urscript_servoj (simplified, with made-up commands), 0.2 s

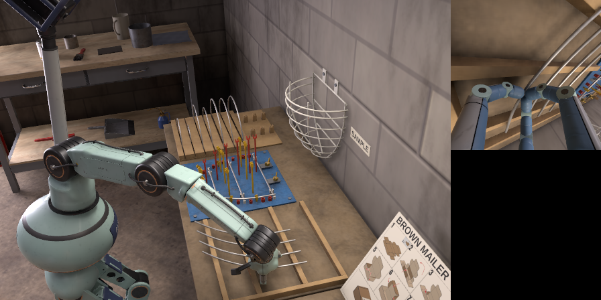R joints 43 71 39 33 82 -126, 518 -357 828, 14 49 -86, 26 82 51, 2, tips 0 -12 132, 6 5 133, -7 5 132. Torso joints 268. Base. Camera 272 -1316 1871, 14 84 -53, 98 -20 -7
servoj([0.7486, 1.2341, 0.6787, 0.5702, 1.4231, -2.1985])
rq_move(251)
set_thumb([0.000, -0.012, 0.132])
set_index([0.006, 0.005, 0.133])
set_middle([-0.007, 0.005, 0.132])
set_torso([0.268])
set_base([0.000, 0.000, 0.0000])

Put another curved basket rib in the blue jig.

servoj([0.7319, 1.1903, 0.7159, 0.5244, 1.4046, -2.1531])
rq_move(255)
set_thumb([0.000, -0.009, 0.130])
set_index([0.002, 0.001, 0.129])
set_middle([-0.003, 0.002, 0.129])
